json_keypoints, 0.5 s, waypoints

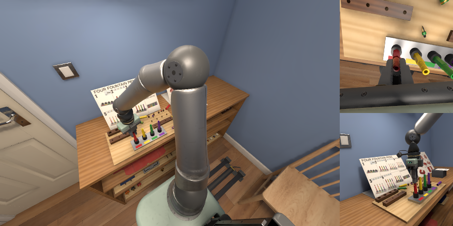R 436 85 126, 0 0 -100, 26 -97 0, 13. Base. Camera 1 107 690, 59 -37 -71, -53 -85 0
{"arm": {"points": [435.7, 85.1, 246.3, 431.7, 100.8, 126.3, 440.2, 69.1, 126.4]}, "base": [0.0, 0.0, 0.000]}

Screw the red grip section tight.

{"arm": {"points": [436.1, 85.4, 245.7, 447.3, 95.3, 125.6, 424.8, 75.1, 125.7]}, "base": [0.0, 0.5, 0.000]}
